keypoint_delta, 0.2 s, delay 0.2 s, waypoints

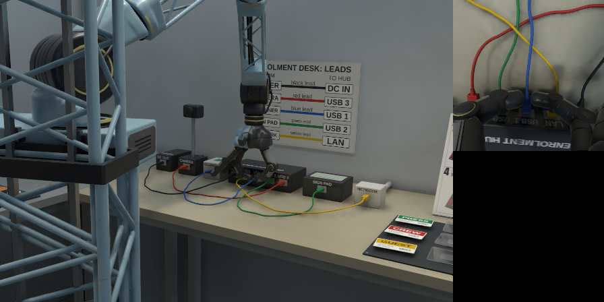R 90 384 1492, 1 100 0, -88 1 48, 8, tips 0 -18 159, 30 125 157, 0 13 161, -30 121 160. Camera 419, 0 19 98, 100 -2 0

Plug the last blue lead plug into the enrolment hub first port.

R507499510493500506506500498t500519488i500501500m500470478r500493506
